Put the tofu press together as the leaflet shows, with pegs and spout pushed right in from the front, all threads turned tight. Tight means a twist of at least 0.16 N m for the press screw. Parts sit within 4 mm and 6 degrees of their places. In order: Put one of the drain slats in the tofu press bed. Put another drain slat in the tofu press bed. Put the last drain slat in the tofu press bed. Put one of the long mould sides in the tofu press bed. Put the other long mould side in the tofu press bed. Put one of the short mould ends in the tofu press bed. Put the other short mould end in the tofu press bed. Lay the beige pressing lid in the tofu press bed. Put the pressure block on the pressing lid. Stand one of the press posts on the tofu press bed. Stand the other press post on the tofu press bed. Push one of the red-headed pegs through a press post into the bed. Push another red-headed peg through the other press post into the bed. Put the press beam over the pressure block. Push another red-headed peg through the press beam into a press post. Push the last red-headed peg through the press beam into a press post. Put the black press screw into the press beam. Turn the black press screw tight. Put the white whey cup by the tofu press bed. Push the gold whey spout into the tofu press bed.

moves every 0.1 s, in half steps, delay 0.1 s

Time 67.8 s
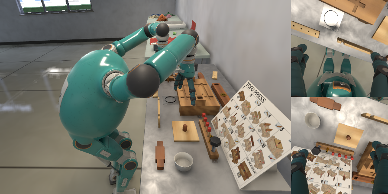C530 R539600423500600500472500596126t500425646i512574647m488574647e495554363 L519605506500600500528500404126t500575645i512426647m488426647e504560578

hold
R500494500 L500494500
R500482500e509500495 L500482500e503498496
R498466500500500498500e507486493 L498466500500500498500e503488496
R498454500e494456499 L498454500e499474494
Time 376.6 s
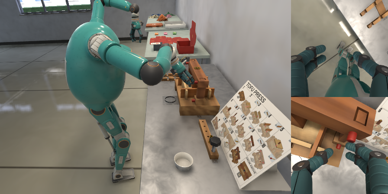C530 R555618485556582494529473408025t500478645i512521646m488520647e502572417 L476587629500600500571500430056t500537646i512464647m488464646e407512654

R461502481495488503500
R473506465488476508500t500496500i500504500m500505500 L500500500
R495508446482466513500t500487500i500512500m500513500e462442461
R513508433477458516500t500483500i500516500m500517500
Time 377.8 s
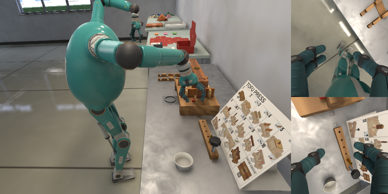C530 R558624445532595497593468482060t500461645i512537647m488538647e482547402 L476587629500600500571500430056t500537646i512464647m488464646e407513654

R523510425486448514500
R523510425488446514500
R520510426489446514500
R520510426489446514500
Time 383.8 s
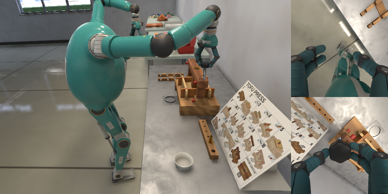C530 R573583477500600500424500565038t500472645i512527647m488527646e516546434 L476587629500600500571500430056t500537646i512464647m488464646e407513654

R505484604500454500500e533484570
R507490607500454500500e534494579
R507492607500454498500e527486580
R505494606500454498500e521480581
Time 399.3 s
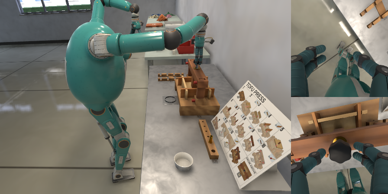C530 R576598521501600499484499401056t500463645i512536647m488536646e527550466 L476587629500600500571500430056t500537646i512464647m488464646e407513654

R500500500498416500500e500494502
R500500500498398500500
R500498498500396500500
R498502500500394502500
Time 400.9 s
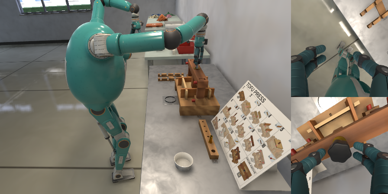C530 R576598520500600498526501597057t500462645i512536647m488536646e527550466 L476587629500600500571500430056t500537646i512464647m488464646e407513654

R500500500500394500500
R500502500498394500500
R500500500498394500500
R500500500500394500500e500494500
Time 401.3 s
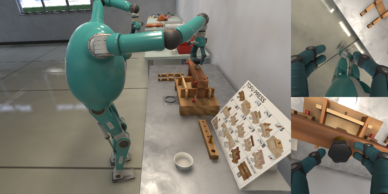C530 R576598521501600498448502586057t500462645i512536647m488536646e527550466 L476587629500600500571500430056t500537646i512464647m488464646e408513654

R502500500500394500500
R502498500500394500500
R500502502500394500500
R500502502500394500500
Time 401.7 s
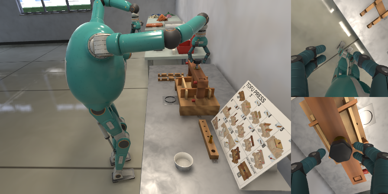C530 R576598521500600498403501522057t500462645i512536647m488536646e527550466 L476587629500600500571500430056t500537646i512464647m488464646e408512654

R500500502498400500500t500504500i500496500m500496500e500494500
R500498500498440500500t500512500i500488500m500488500
R498498500500480500500t500512500i500488500m500488500
Rt500511500i500489500m500489500
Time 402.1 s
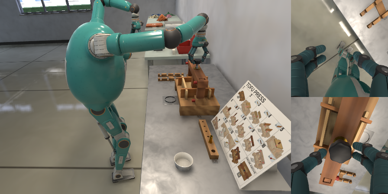C530 R576598521500600498406500466043t500469646i512530647m488530647e527549466 L476587629500600500571500430056t500537646i512464647m488464646e407513654

Rt500505499i500496499m500497499
R502500500500500500500t500514495i500490497m500491497
Rt500523491i500483494m500484494
R500500500
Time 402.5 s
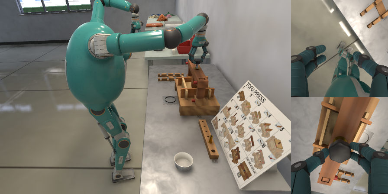C530 R576598521500600498406500466039t500472645i512528647m488528647e527549466 L476587629500600500571500430056t500537646i512464647m488464646e407513654

Rt500524491i500479493m500480494
Ri500480494
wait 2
R500500500500548500500
R500502500500596500500
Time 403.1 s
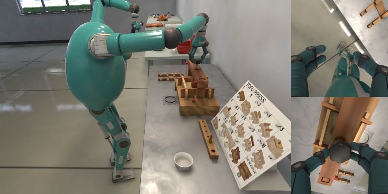C530 R576598521500600498402500479038t500473645i512528647m488527646e527549466 L476587629500600500571500430056t500537646i512464647m488464646e407513654

R500502500500612500500
R500502500500614500500
R500502500500616500500e500496500
R500502500500616500500
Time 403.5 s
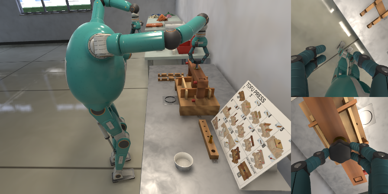C530 R576598521500600498420501561038t500473645i512528647m488527646e527550466 L476587629500600500571500430056t500537646i512464647m488464646e407513654

R500502500500616500500
R500502500500614500500
R500502500500614500500
R500502500500616498500e498496498
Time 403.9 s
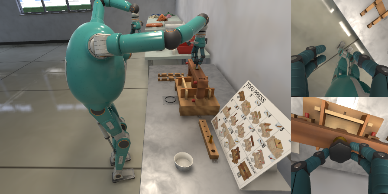C530 R576599520500600498495502600038t500472645i512528647m488527646e527550466 L476587629500600500571500430056t500537646i512464647m488464646e407513654

R500502500500616498500
R500502500500614500500
R500502502500614500500
R500502502500616500500
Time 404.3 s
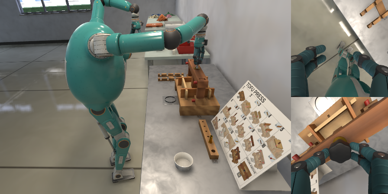C530 R576599520500600498573501568038t500472645i512528647m488527646e527550466 L476587629500600500571500430056t500537646i512464647m488464646e408512654

R500502500502616500500e501498496
R500502500500616500500
R500502502500614500500
R500502502500616498500
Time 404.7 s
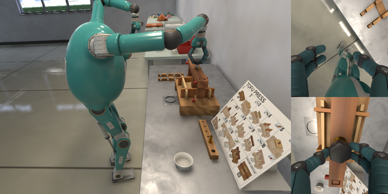C530 R576599521500600498599500488038t500472645i512528647m488527646e527551466 L476587629500600500571500430056t500537646i512464647m488464646e408513654

R502502500500616498500e500498498
R502502500500616500500
R502502500500616500500
R502502500500614500500
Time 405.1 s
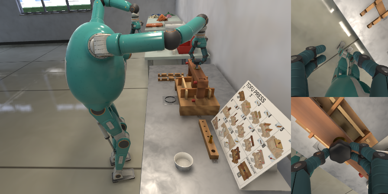C530 R576599521500600498555498416038t500473645i512528647m488527646e527551466 L476587629500600500571500430056t500537646i512464647m488464646e407513654

R502502500500616500500e500498498
R502502500500608500500
R500502500500568500500
hold
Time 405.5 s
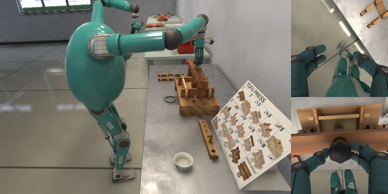C530 R576600521500600498486498401038t500473645i512528647m488527646e527551466 L476587629500600500572500430056t500537646i512464647m488464646e407514654

hold
R500502500500500500500
Rt500518494i500485496m500486496
Rt500506498i500495499m500495499
Rt500499500i500501500m500501500
Rt500498500i500502500m500502500
Rt500497500i500503500m500503500
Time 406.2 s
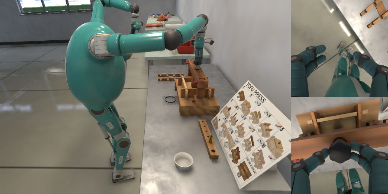C530 R576600521500600498484498401042t500470645i512529647m488529646e527551466 L476587629500600500571500430056t500537646i512464647m488464646e407513654

Rt500497500i500504500m500504500
Rt500493500i500507500m500507500
Ri500505500
hold
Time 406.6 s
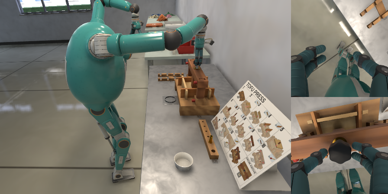C530 R576600521500600498484498401054t500464645i512535647m488535646e527551466 L476587629500600500571500430056t500537646i512464647m488464646e407513654

hold
R500500500500492500500
R500498500500454500500
R500498498500414500500
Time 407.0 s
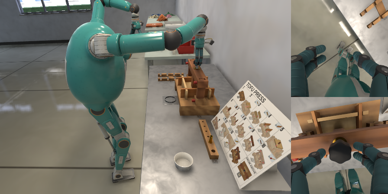C530 R576600521500600498499498400056t500463645i512536647m488536646e527551466 L476587629500600500571500430056t500537646i512464647m488464646e407513654

R500500498500398500500e498496500
R500500498500394500500
R500498500500392500500
R500504500500394500500
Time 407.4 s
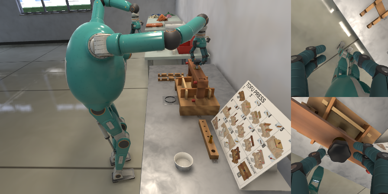C530 R576599521500600499571499429057t500463645i512536647m488536646e527551466 L476587629500600500571500430056t500537646i512464647m488464646e407513654

R500500500500394500500e500496498
R500498498500394500500
R500498500500394498500
R500500500500394498500
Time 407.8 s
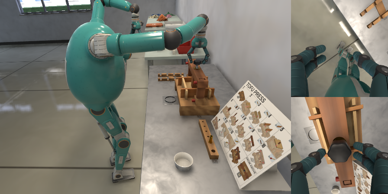C530 R576599521501600499600499502057t500463645i512536647m488536646e527551465 L476587629500600500571500430056t500537646i512464647m488464646e407513654

R500502500498394500500
R500502500498394500500e500494502
R500500500500394500500
R502498498500392500500
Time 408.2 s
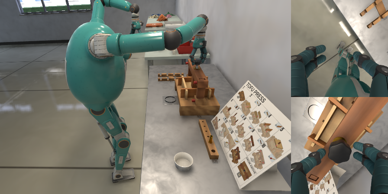C530 R576599521501600499568500573057t500463645i512536647m488536646e527550465 L476587629500600500571500430056t500537646i512464647m488464646e407513654

R500502500500394500500
R500500500500394500500
R502500500498394500500e500494500
R502500500498394500500
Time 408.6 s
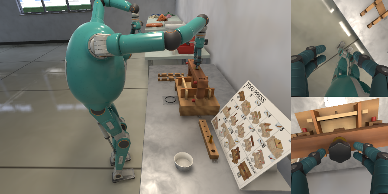C530 R576600520500600499494501600057t500463645i512536647m488536646e527550465 L476587629500600500571500430056t500537646i512464647m488464646e407513654

R500500500500394500500
R500498500500394500500
R500500500500392500500
R500500502500392500500e498496502
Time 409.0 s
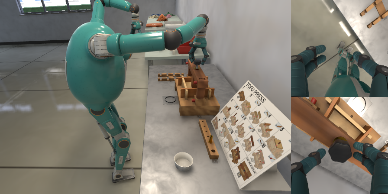C530 R576599521500600499424501565057t500463645i512536647m488536646e527551465 L476587629500600500571500430056t500537646i512464647m488464646e407513654

R500502500500394500500
R502500500500394498500
R500504500500394500500
R500498502500400500500t500504500i500496500m500496500
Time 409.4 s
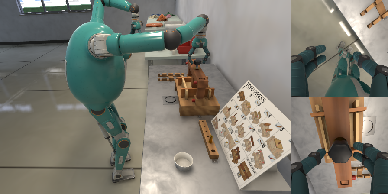C530 R576600521500600499401500490057t500463645i512536647m488536646e527551466 L476587629500600500571500430056t500537646i512464647m488464646e408513654

R500498502500438498500t500512500i500488500m500488500e500494500
R500500500i500488500
R500500498500498500500t500511500i500489500m500489500
Rt500504499i500497499m500498499
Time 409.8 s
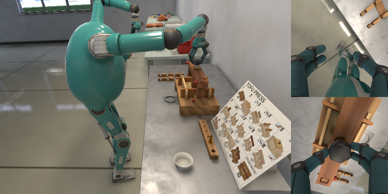C530 R576599521501600499407500463040t500471646i512528647m488528647e527550465 L476587629500600500571500430056t500537646i512464647m488464646e407513654

Rt500513495i500491496m500492497
Rt500522492i500484494m500485495
Rt500521492i500483494m500484495
Rt500523492i500480495m500481495
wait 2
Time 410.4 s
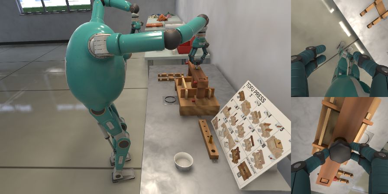C530 R576600521500600499407500463038t500473645i512528646m488528646e527550465 L476587629500600500571500430056t500537646i512464647m488464646e407513654

R500500500500544500500
R500502500500588500500
R500502500500606500500
R500502500500606500500e500498498
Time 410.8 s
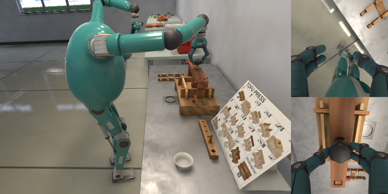C530 R576600521501600499401501515038t500473645i512528646m488528646e527551466 L476587629500600500571500430056t500537646i512464647m488464646e407513654

R500502500500606500500
R500502500500606500500
R500502500500608500500
R500502500500606500500e500498498
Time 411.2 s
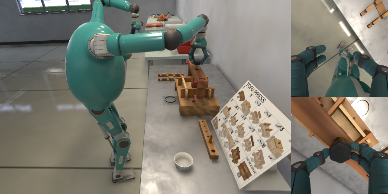C530 R576600520501600498443502582038t500473645i512528646m488528646e527551465 L476587629500600500571500430056t500537646i512464647m488464646e407513654

R500502500500606500500
R500502500502608500500
R500502500502608500500
R500502500500606500500
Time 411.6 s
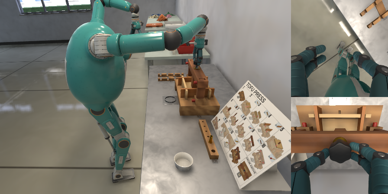C530 R576600520500600499520501598038t500473645i512528647m488528646e527551465 L476587629500600500571500430056t500537646i512464647m488464646e407514654

R500502500500606500500e498496502
R500502500500608500500
R502502500500608500500
R500502500500606500500
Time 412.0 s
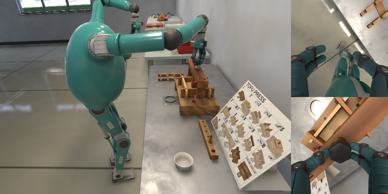C530 R576600520500600498584501554038t500473645i512528647m488528646e527551465 L476587629500600500571500430056t500537646i512464647m488464646e407512654

R500502500502608500500
R500502500502608500500e501498496
R502502500500606500500
R502502500500606500500
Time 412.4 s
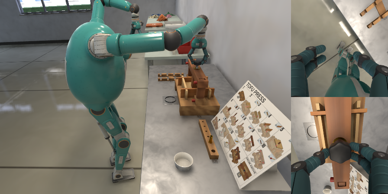C530 R576600521500600499597500476038t500473645i512528647m488528646e527551465 L476587629500600500571500430056t500537646i512464647m488464646e407513654

R500502500500608500500
R500502500500608500500e500498498
R502502500500606500500
R502502500500606500500
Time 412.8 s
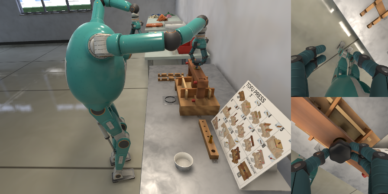C530 R576601521500600499550499413038t500472645i512527647m488528646e527551465 L476587629500600500571500430056t500537646i512464647m488464646e407513654

R502502500500606500500
R502502500502600500500
R500502498502562500500
R500502498500522500500
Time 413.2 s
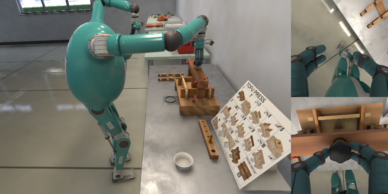C530 R576601521500600499486499401038t500472645i512527647m488528646e527552465 L476587629500600500571500430056t500537646i512464647m488464646e407513654

Re500492500
hold
hold
Rt500517495i500486496m500486497
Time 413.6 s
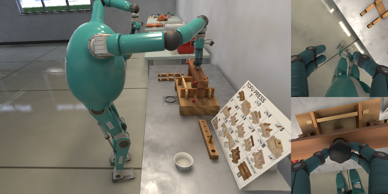C530 R576601521500600499484499401040t500471645i512528647m488528646e527551465 L476587629500600500571500430056t500537646i512464647m488464646e407513654

Rt500506499i500495499m500495499
Rt500499500i500501500m500501500
Rt500498500i500502500m500502500
Rt500498500i500503500m500503500
Rt500497500i500504500m500504500
Rt500493500i500507500m500507500
hold
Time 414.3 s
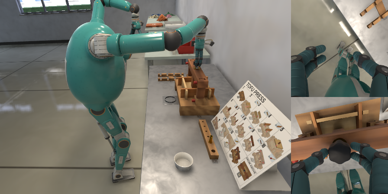C530 R576601521500600499484499401047t500468645i512531647m488532646e527551465 L476587629500600500571500430056t500537646i512464647m488464646e407513654

Rt500496500
R500500502
R500500502500494500500
R500498500500456500500
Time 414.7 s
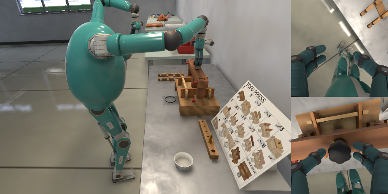C530 R576601521500600499485499401056t500463645i512536647m488536646e527551465 L476587629500600500571500430056t500537646i512464647m488464646e407513654

R500496500498414500500
R500498500498398500500
R500500500500394500500
R500500498500394500500e498496498
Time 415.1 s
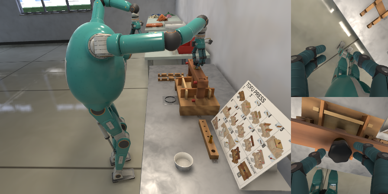C530 R576601521500600498545498411057t500463645i512536647m488536646e527552466 L476587629500600500571500430056t500537646i512464647m488464646e407513654

R500500498500394500500
R500500500500394500500
R498504500500394500500
R500500500500394500500e500496498
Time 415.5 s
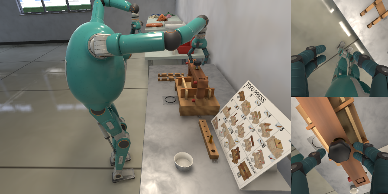C530 R576601521500600498596499471057t500463645i512536647m488536646e527552465 L476587629500600500571500430056t500537646i512464647m488464646e408513654

R500498498498394500500
R500500498500394500500
R500500500500394500500
R500500500500394500500
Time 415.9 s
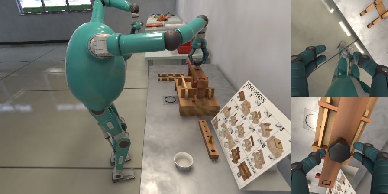C530 R576601520500600498587501549057t500463645i512536647m488536646e527551465 L476587629500600500571500430056t500537646i512464647m488464646e407513654

R500500500500394500500e500494502
R502500500500394500500
R502498500500394500500
R500504500498394500500
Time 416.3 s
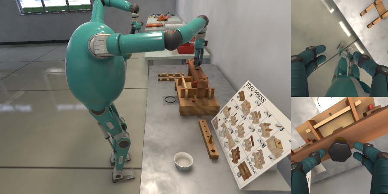C530 R576600521500600499525501597057t500463645i512536647m488536646e527551465 L476587629500600500571500430056t500537646i512464647m488464646e407512654

R500502500500394500500
R500500500500392500500e500494498
R502500500500394500500
R502498500500394500500
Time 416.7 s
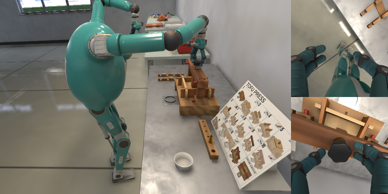C530 R576601520500600498447502585057t500463645i512536647m488536646e527551465 L476587629500600500571500430056t500537646i512464647m488464646e408513654

R500498502500394500500
R500500500500394500500
R500502500500394500500e500496500
R500500500500394500500
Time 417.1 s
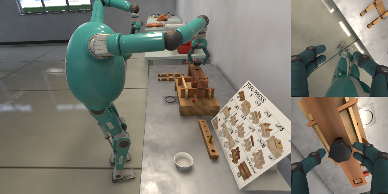C530 R576601521500600499402500521057t500463645i512536647m488536646e527551466 L476587629500600500571500430056t500537646i512464647m488464646e407513654

R500498500500402498500t500504500i500496500m500496500
R500500502500438498500t500512500i500488500m500488500
R500500500500478500500t500512500i500488500
R500500500t500511500i500489500m500489500
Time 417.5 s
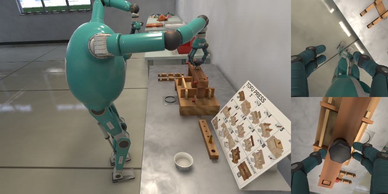C530 R576601521500600499406500465043t500470645i512530647m488530646e527551466 L476587629500600500571500430056t500537646i512464647m488464646e407513654

Rt500505498i500496498m500497499
Rt500514495i500490496m500490497
Rt500522491i500483494m500484494
Rt500522492m500483495
